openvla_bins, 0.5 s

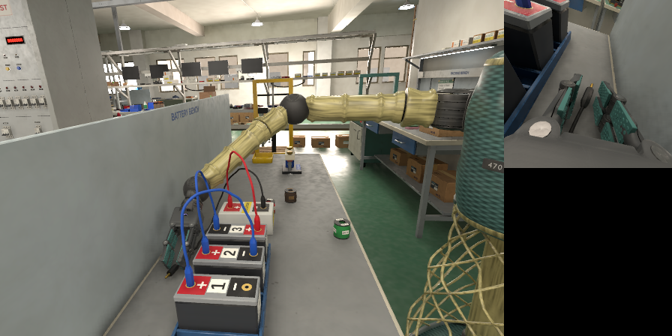R -200 236 720, -11 73 -67, -99 -1 16, 32. Base. Camera 460, -4 -95 -29

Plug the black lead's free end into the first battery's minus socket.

128 128 128 127 128 128 0 128 128 128
